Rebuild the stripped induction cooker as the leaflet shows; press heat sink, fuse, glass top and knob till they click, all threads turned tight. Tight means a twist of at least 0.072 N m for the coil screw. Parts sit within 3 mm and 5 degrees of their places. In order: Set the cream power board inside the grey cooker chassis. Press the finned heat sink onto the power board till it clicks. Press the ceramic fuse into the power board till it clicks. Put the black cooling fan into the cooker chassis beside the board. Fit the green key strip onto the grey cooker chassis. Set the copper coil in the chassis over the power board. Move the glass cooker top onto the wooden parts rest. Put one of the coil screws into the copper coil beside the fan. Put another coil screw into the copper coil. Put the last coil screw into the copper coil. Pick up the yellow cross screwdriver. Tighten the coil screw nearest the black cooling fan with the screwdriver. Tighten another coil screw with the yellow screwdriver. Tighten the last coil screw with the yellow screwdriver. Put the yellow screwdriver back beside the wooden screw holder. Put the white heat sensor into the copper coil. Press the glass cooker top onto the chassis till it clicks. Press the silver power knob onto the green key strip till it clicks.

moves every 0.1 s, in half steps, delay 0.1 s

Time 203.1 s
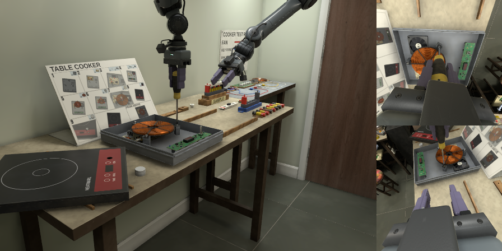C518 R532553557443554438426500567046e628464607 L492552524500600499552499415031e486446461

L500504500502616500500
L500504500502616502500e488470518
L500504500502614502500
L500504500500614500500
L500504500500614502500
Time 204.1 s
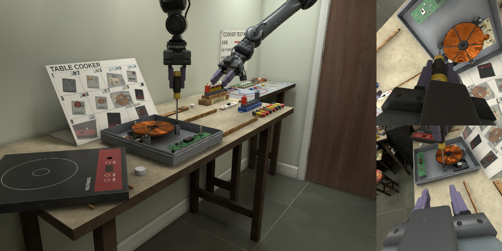C518 R532553558443554438426500567046e628464607 L491552524500600500400500508031e482429473

L500504498500522502500
hold
hold
L498498498500496500500
L500492498500484502500
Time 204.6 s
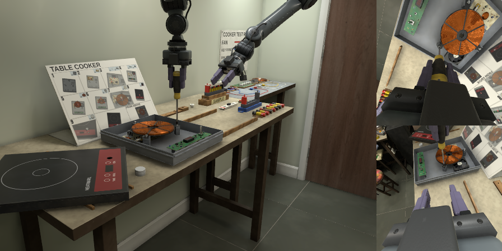C518 R532553558444554438426500567046e628464607 L492552524500600500404500527031e482429473

L500492500500446502500
L500496502500406500500
L500500500500388500500
L500500498500386500500
L500500500500384500500
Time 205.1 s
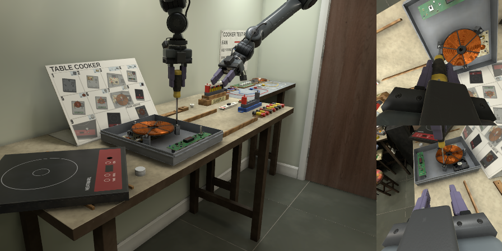C518 R532553557444554438426500567046e628464607 L492551524499600500411499455031e482434468

L500500500500384500500
L500500500500386500500e507524485
L500500498500386500500
L500500500500386500500
L500500500500386500500
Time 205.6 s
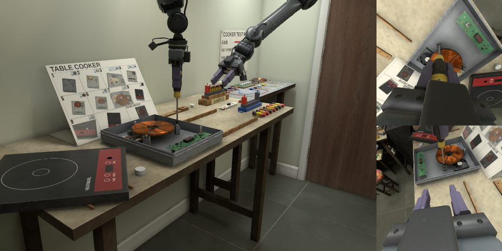C518 R532553557444554438426500567046e628464607 L492551524500600500512500401031e485444461

L500500500500386500500
L500500500500386500500
L500500500500384500500e512522490
L500500500500384500500
L500500502500386500500
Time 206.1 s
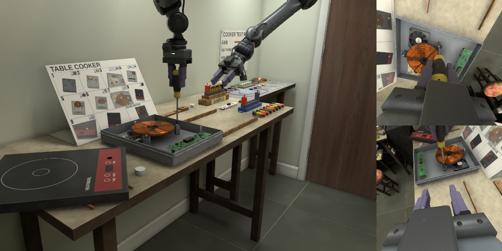C518 R532553558444554438426500567046e628464607 L492551524500600500594500467031e489451457

L500502500500386500500
L500500500500386500500
L500500500500386500500
L500500500500386500500e513520494
L502500500500386500500
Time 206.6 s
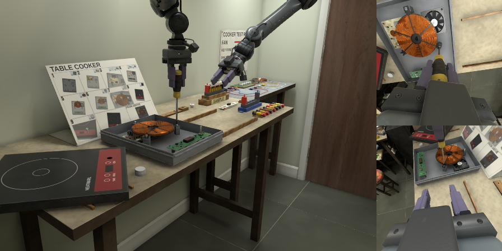C518 R532553557444554438426500567046e628464607 L492551524501600500579500561031e493457455

L500498502500386500500
L500500500500394500500
L500500500500434500500
L500500500500478500500
hold
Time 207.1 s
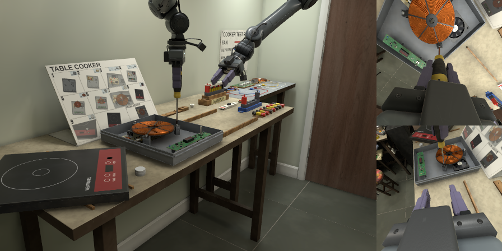C518 R532553557444554438426500567046e628464607 L492551524500600500507500600031e497462453

hold
L500506500500508500500
L500512500500522498500
L502508500500558498500
L502506500500594500500e484478509
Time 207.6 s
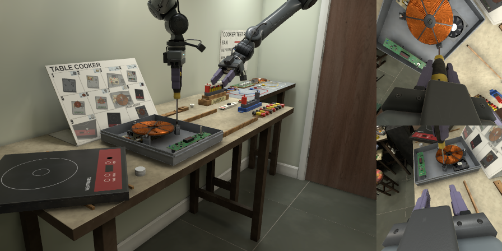C518 R532553557443554438426500567046e628464607 L491552524501600500520499598031e497462454

L502504498500608500500
L500504498500612500500
L502504498500612500500
L500504498500612502500
L500504498500612502500e482474511
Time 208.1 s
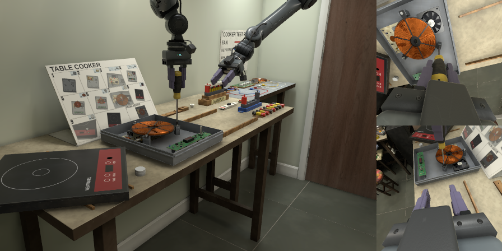C518 R532553557443554438426500567046e628464607 L492552524501600499595499532031e492456456

L500504498500612500500
L500504498500612500500
L500504498502614502500
L500504500502614502500e485472514
L500504500500612502500
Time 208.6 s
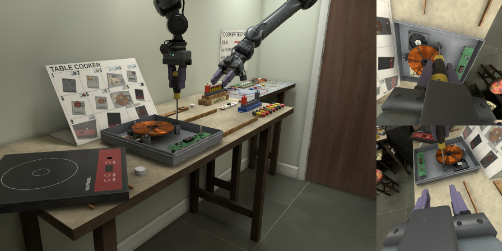C518 R532553557443554438426500567046e628464607 L492552524501600499565499424031e487448460

L500504500500612502500
L500504500502604500500
L500504500502564500500
L502504500502522502500
hold
